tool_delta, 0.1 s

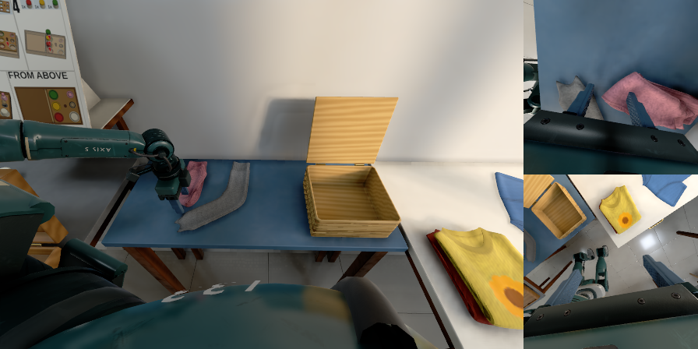R 417 18 115, 0 100 0, 92 0 -39, 110. L -240 509 385, 0 100 0, -4 0 100, 59. Base. Head 23 46. Camera 531, 0 72 70, 100 0 0

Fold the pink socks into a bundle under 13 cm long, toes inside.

R500500500 L500504508 B500500500 E499500
